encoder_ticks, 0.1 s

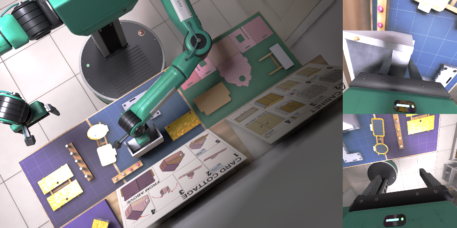R joints 149 81 -126 124 -70 104 -137, 401 -417 275, 0 0 -100, 0 -100 0, 110. L joints 85 -4 -91 72 -105 86 167, 614 -153 62, 18 1 -98, -98 0 -18, 47. Torso joints 565. Base. Camera 804 -130 1288, -17 11 -98, 55 83 0
3744,2966,618,3456,1250,3234,485,110,3011,2001,1010,2868,848,3023,3949,47,565,0,0,2048

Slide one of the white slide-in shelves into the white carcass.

3744,2966,618,3456,1250,3234,485,110,3011,2000,1010,2866,849,3024,3948,57,565,0,0,2048
